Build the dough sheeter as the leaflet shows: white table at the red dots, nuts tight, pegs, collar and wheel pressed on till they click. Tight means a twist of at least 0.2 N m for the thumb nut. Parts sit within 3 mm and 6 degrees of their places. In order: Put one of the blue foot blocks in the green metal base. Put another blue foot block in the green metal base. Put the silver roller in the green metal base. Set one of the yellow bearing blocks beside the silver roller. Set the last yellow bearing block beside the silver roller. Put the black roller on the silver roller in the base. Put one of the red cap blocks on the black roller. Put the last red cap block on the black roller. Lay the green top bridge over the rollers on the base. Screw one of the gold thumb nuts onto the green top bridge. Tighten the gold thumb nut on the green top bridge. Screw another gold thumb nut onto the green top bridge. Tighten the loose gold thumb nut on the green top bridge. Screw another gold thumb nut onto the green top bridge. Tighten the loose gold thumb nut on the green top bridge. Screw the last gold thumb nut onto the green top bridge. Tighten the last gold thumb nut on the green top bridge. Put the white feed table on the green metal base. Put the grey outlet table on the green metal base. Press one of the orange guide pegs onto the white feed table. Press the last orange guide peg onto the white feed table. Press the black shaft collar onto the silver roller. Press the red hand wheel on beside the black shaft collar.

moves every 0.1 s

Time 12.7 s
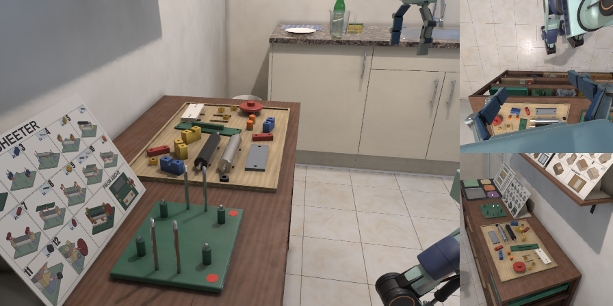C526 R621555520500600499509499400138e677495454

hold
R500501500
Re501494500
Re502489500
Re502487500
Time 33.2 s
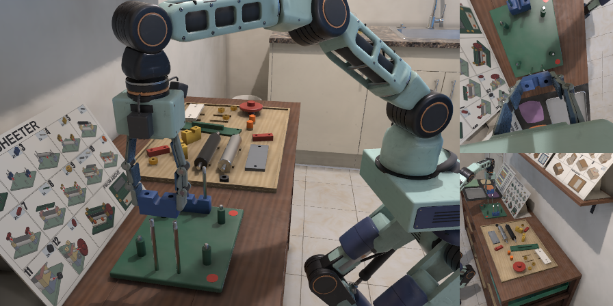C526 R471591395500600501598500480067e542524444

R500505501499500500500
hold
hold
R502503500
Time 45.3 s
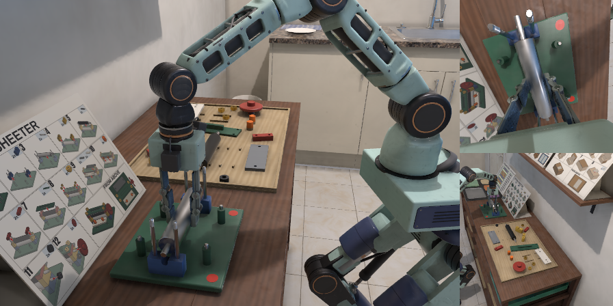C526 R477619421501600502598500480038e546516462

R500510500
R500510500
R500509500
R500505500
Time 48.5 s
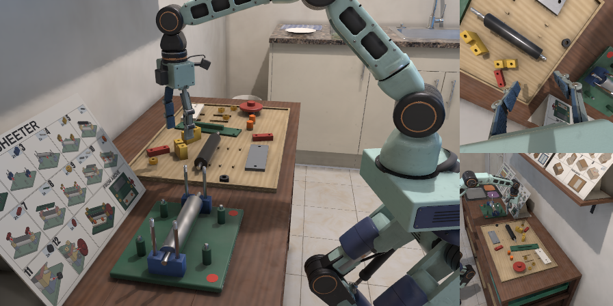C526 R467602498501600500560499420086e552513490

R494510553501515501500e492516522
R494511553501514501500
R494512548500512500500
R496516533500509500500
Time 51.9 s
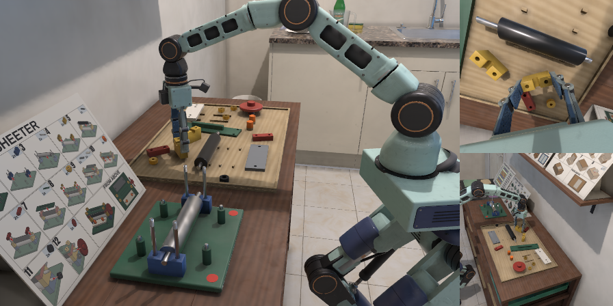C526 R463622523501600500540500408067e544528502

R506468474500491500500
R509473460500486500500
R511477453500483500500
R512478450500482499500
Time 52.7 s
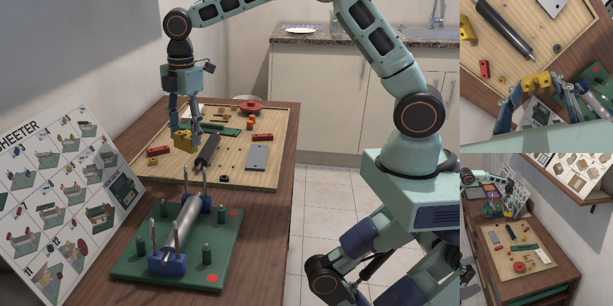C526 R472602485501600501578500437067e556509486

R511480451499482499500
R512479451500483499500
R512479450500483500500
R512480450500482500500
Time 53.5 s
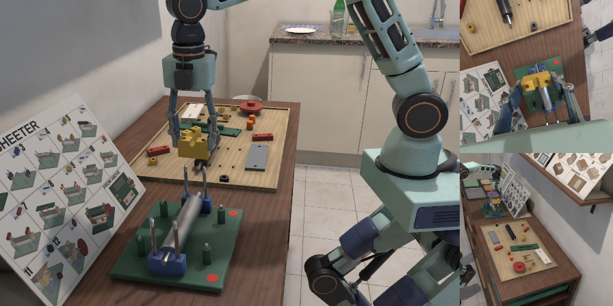C526 R482589447501600502598499480067e562503475

R502508492
hold
hold
hold
hold
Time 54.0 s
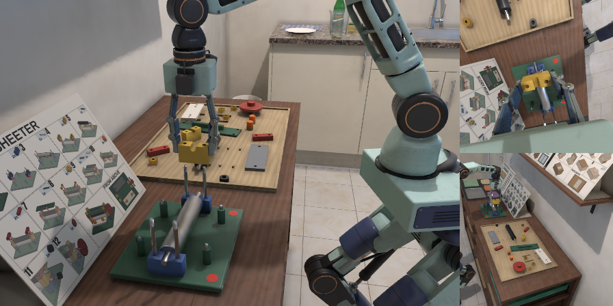C526 R482590446501600501598499481067e562503474

R499505502
R499510503499500500500
R499510502
R500506500
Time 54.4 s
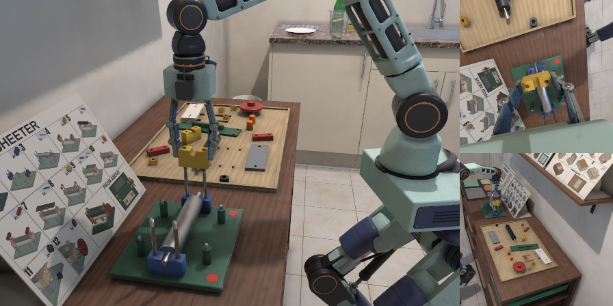C526 R481594447501600500598499481067e561503475

R500505500
R500506500
hold
hold
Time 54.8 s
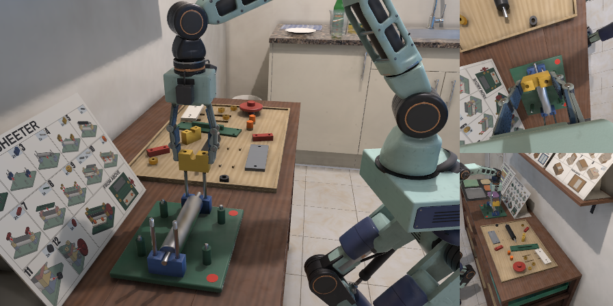C526 R482596447501600500598499481067e561503475

hold
R500514500
R500529500
R500537500
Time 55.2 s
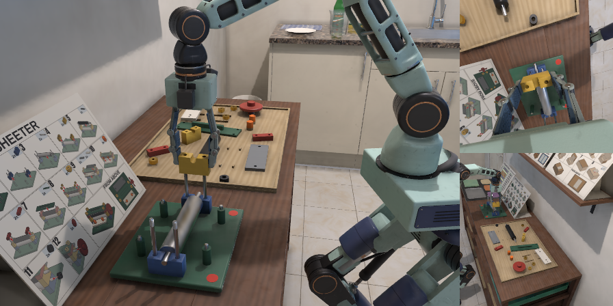C526 R482600447500600500598500481067e560504475

R499551501
R500534501
R501517500
R500508500
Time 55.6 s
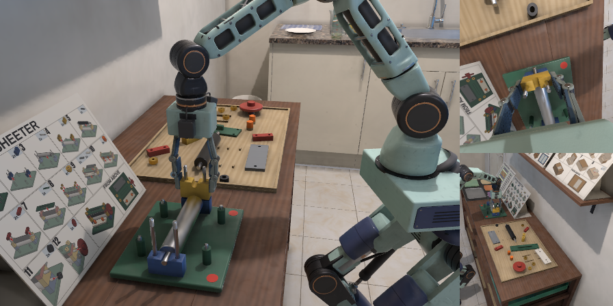C526 R481614447501600500598499481067e555508476

hold
hold
R500500501500500500515
hold
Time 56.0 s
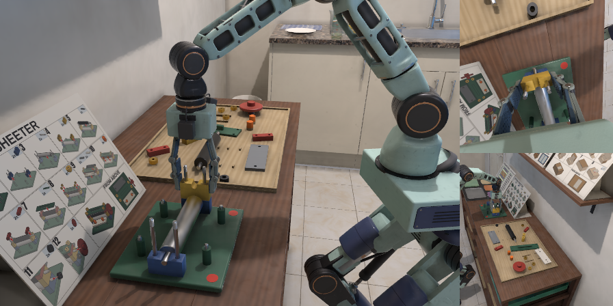C526 R481615447501600500598499481072e555508476

hold
hold
hold
hold
R500486499500500500504
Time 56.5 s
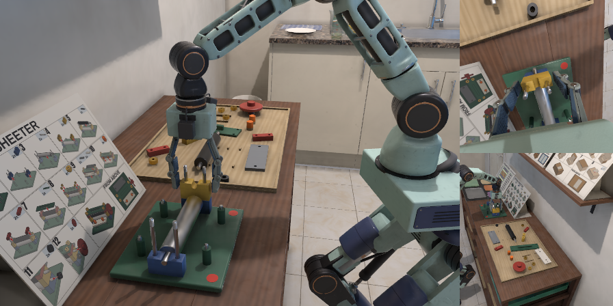C526 R482614447501600500598499481082e555508476

R500470500500501500500
R500457505500503501500
R500458512500507500500
R497472528500516500500
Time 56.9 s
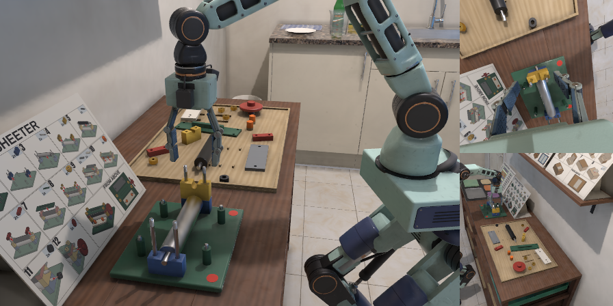C526 R481597450500600500596500473086e561503475

R495491543500525499500
R494502553500529499500
R494506554500530500500
R494506553500530500500
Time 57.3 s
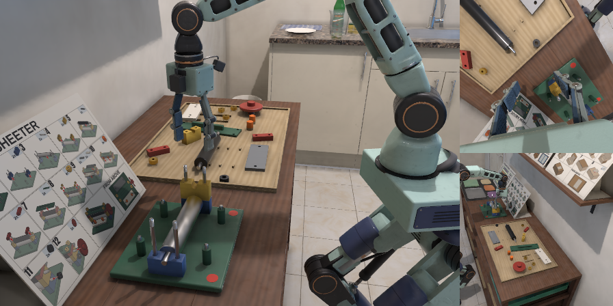C526 R479598472501600500576499435086e562503480

R494506551500530500500
R494506553500530500500
R494506552500530500500e494508517
R495506553501529500500
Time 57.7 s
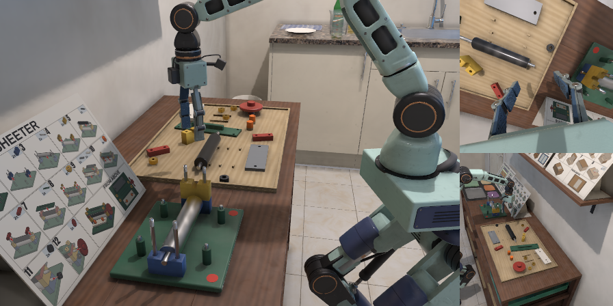C526 R476600492501600499544499410086e560506486

R495507552501529500500
R494506551501529501500
R494506552500530501500
R494506552500530500500
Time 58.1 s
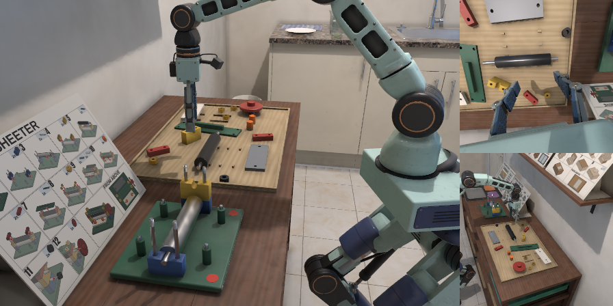C526 R473603518501600499495499400086e555512493

R494506553501530500500
R494507552501529500500
R495506552501529501500
R495507552500529501500
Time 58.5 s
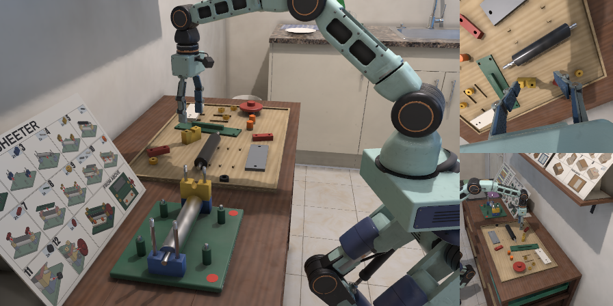C526 R470605540501600499453499412086e549522501

R495508545500526500500
R497514532501518500500
R498518514501508500500
R499512504
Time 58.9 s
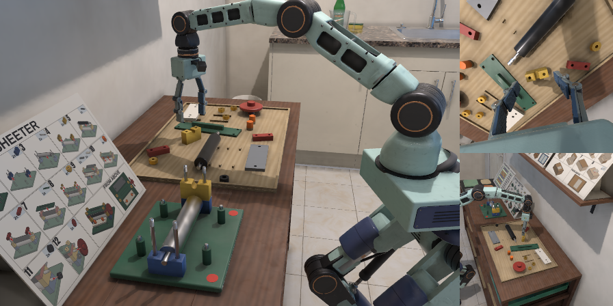C526 R469611551501600499434500425086e544532508

hold
hold
R500499500500500501500
hold
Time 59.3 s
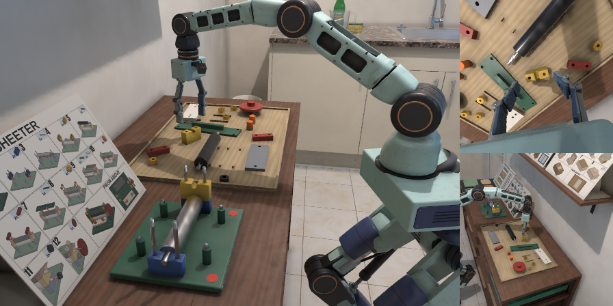C526 R469612551500600499434500425086e544532508

hold
R499511500
R499521500
R499526500
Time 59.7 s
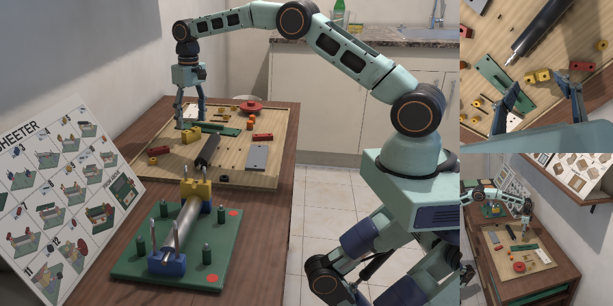C526 R469618551500600499434499425086e544533508

R499523500501501500500
R500521500
R500515500500500500500
R500507500
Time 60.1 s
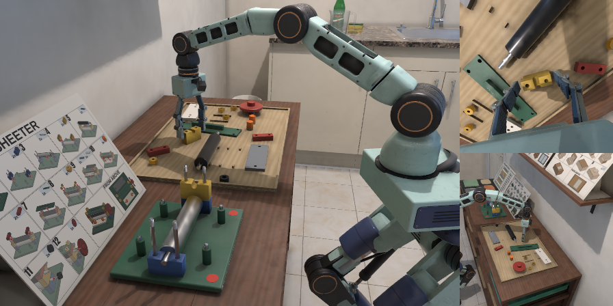C526 R469625552500600500434500425086e542535509

hold
hold
R500499500500500500468
hold
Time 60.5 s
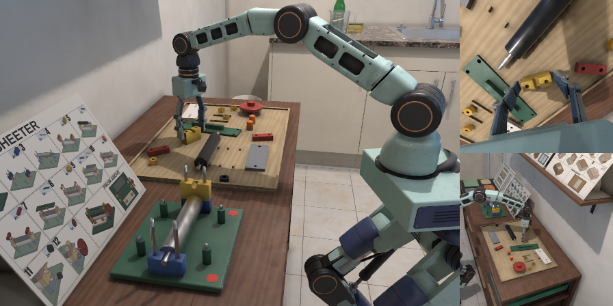C526 R469625551500600499434500425079e542535509

hold
hold
hold
hold
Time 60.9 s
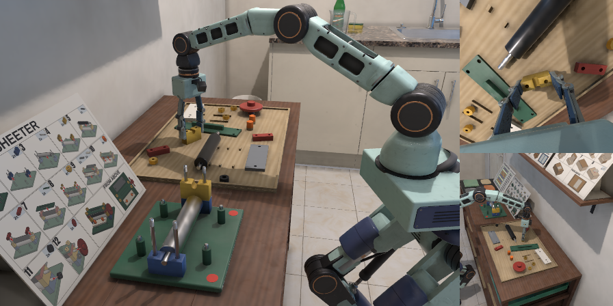C526 R469625551500600499434500425067e542535509

hold
hold
R500485499
R500469496500501500500
R500457486500503500500
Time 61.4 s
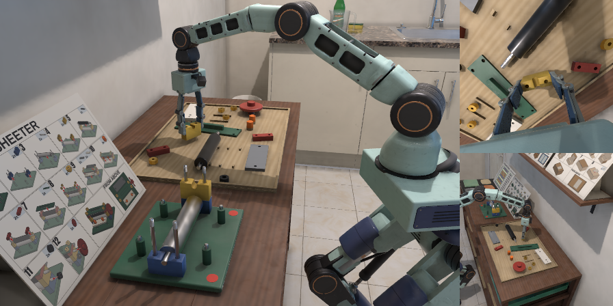C526 R469619551500600500433500426067e543533508

R500459474500505500500
R500465462500507500500
R500474454500508500500
R500482449499510499500
